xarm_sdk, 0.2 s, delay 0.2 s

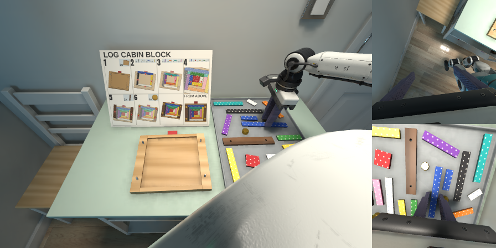R 324 -582 39, 0 -1 -100, 80 -59 1, 30. L 259 402 307, 0 0 -100, 0 -100 0, 128. Base. Head -34 48. Camera 135 -44 525, 55 -38 -74, -56 -83 0
right.set_servo_cartesian([324.5, -581.8, 38.5, 179.7, 0.2, 53.6])
right.set_gripper_position(200)
left.set_servo_cartesian([259.5, 402.1, 306.9, 180.0, -0.1, 0.1])
left.set_gripper_position(850)
base.move(0.0, 0.0, 0.0)
head.move(-34.4, 48.0)

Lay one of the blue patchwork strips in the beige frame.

right.set_servo_cartesian([326.1, -582.3, 22.7, 179.7, 0.2, 53.6])
head.move(-34.3, 48.0)
